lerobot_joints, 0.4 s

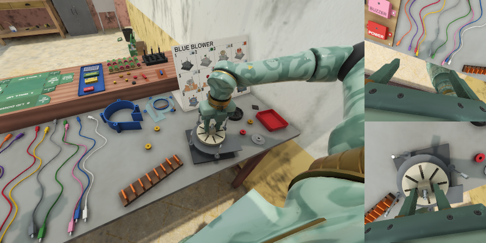R joints 113 71 -117 125 -121 91 46, 391 -321 111, 1 0 -100, -33 -94 0, 36. L joints 110 64 -80 105 154 -139 96, 448 347 292, 0 0 -100, 0 -100 0, 110. Torso joints 309. Base. Head -31 47. Camera 146 -41 524, 58 -35 -73, -51 -86 0
{"right_j1.pos": 113.3, "right_j2.pos": 70.9, "right_j3.pos": -117.1, "right_j4.pos": 124.7, "right_j5.pos": -120.5, "right_j6.pos": 91.0, "right_j7.pos": 45.6, "right_grip.pos": 33, "left_j1.pos": 109.8, "left_j2.pos": 64.3, "left_j3.pos": -79.9, "left_j4.pos": 104.9, "left_j5.pos": 153.7, "left_j6.pos": -138.9, "left_j7.pos": 95.9, "left_grip.pos": 100, "t1.pos": 308.8, "forward.pos": 0.0, "left.pos": 0.0, "turn_left.pos": 0.0, "pan.pos": -31.0, "tilt.pos": 47.0}

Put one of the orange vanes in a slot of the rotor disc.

{"right_j1.pos": 121.9, "right_j2.pos": 70.0, "right_j3.pos": -116.3, "right_j4.pos": 128.0, "right_j5.pos": -116.3, "right_j6.pos": 97.9, "right_j7.pos": 43.6, "right_grip.pos": 33, "left_j1.pos": 109.9, "left_j2.pos": 64.3, "left_j3.pos": -79.9, "left_j4.pos": 104.8, "left_j5.pos": 153.8, "left_j6.pos": -139.0, "left_j7.pos": 96.0, "left_grip.pos": 100, "t1.pos": 308.3, "forward.pos": 0.0, "left.pos": -0.1, "turn_left.pos": 0.0, "pan.pos": -30.9, "tilt.pos": 47.1}
